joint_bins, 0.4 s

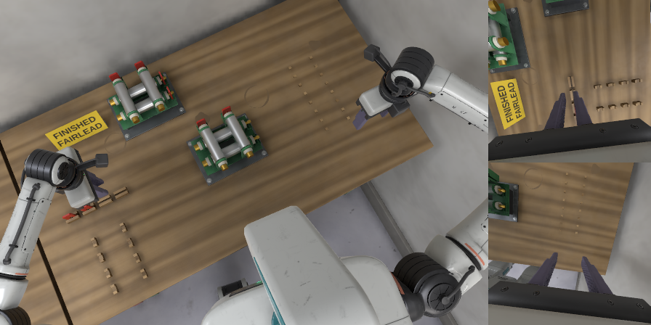R joints 116 67 -106 108 -78 95 -149, 419 -340 179, 0 0 -100, 15 -99 0, 60. L joints 96 61 -95 94 95 -88 -49, 481 347 105, 1 -5 -100, -99 -14 0, 20. Torso joints 374. Base. Camera 187 57 1128, 23 -7 -97, -32 -95 -1

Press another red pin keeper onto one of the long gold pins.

128 128 128 128 128 128 128 120 118 150 127 124 117 131 103 39 128 128 128 128
